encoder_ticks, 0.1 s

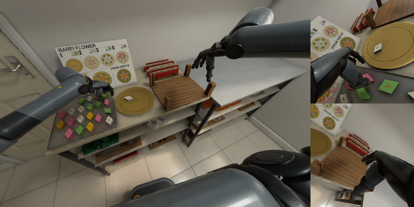R joints 24 134 -18 131 106 -41 39, 498 -346 229, 0 0 -100, 100 0 0, 96, tips 17 -13 122, 29 106 123, 6 107 125, -18 107 121. L joints 49 59 -47 106 67 -60 14, 630 148 62, 0 1 -100, -78 62 0, 32, tips 16 -13 124, 27 -80 125, 6 -44 74, -13 -40 66. Torso joints 585. Camera 126 -19 498, 65 -17 -74, -25 -97 0
2325,3573,1841,3539,3258,1586,2490,96,17,-13,122,29,106,123,6,107,125,-18,107,121,2611,2721,1514,3253,2807,1365,2210,32,16,-13,124,27,-80,125,6,-44,74,-13,-40,66,585

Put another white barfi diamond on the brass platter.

2324,3574,1841,3540,3257,1587,2492,96,17,-13,122,29,106,124,6,107,125,-18,107,121,2580,2800,1545,3250,2899,1387,2118,32,16,-13,124,27,-80,125,6,-44,75,-13,-41,66,585
